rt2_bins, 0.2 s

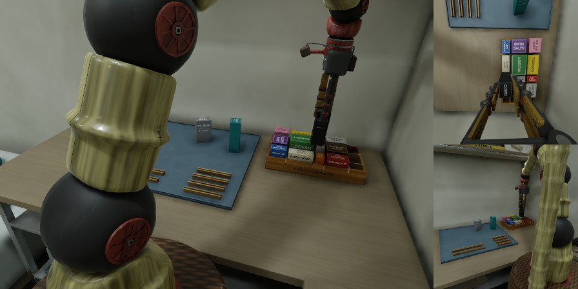R 563 -401 205, 0 1 -100, 99 -16 0, 30. Base. Camera -209 -159 515, 87 7 -49, 9 -100 1

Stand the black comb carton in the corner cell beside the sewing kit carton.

0 120 85 127 128 127 125 204 128 128 128
